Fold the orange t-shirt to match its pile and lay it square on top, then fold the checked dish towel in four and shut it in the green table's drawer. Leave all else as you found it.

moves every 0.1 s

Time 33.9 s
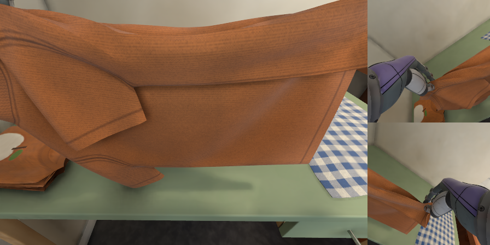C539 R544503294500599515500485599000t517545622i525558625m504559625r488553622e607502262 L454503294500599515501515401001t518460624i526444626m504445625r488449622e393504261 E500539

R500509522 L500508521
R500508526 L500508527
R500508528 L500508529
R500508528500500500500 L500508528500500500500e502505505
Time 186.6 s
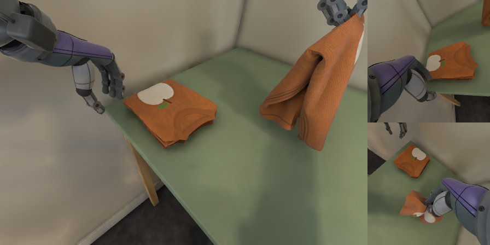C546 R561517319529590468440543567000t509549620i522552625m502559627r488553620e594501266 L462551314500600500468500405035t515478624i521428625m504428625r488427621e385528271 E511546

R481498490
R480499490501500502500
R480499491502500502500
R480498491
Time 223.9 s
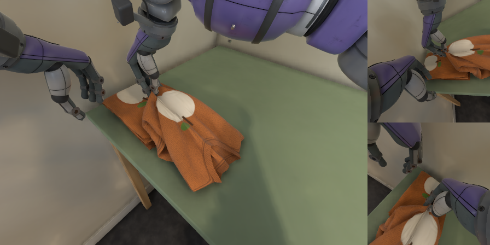C546 R481557329519597483427526564000t509549620i522552625m502559627r488553620e558515292 L454551310500600500478500403035t515478624i521428625m504428625r488427621e382528259 E506546

R484503515502500502500
R484503515502500502500
R484502515503500502500e484500501
R485502515503500503500e485499501
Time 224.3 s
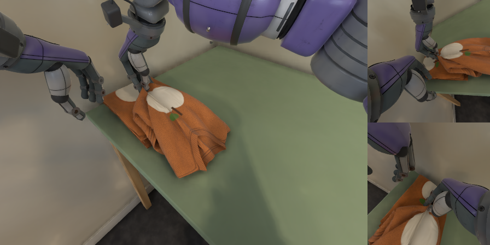C546 R474559335516598486427522564000t509549620i522552625m502559627r488553620e551517293 L454551310500600500478500403035t515478624i521428625m504428625r488427621e382528259 E506546

R484502515503500503500
R484503515503500503500
R484503515503500503500
R485502515503500504500
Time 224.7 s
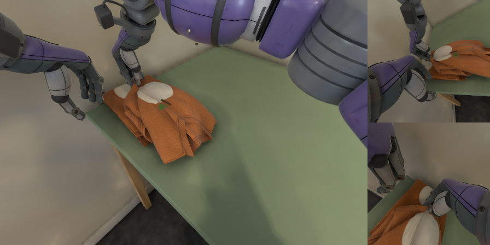C546 R468560341512599489426516565000t509549620i522552625m502559627r488553620e544518293 L454551310500600500478500403035t515478624i521428625m504428625r488427621e381528259 E506546

R485502513503500504500
R487502512503500503500
R490501510503500502500
R493501507502500502500
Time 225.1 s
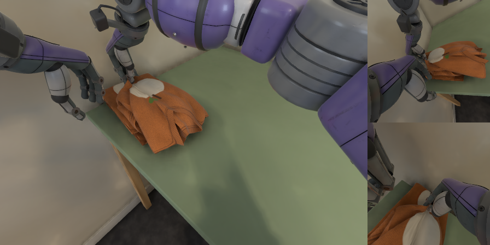C546 R463560346508599493425511566000t509549620i522552625m502559627r488553620e538519293 L454551310500600500478500403035t515478624i521428625m504428625r488427621e382528259 E506546

R496500504
hold
hold
hold
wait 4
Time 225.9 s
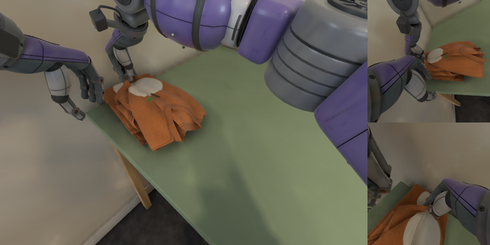C546 R462560347508599493425510566000t509549620i522552625m502559627r488553620e537520292 L454551310500600500478500403035t515478624i521428625m504428625r488427621e381528259 E506546

R500504500
R500509500
R500513500
R500513500
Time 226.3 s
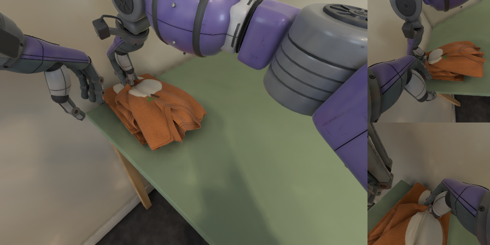C546 R462564346508599493425510565000t509549620i522552625m502559627r488553620e538521293 L454551310500600500478500403035t515478624i521428625m504428625r488427621e381528259 E506546

R500511500
R501506500
R501504500
hold
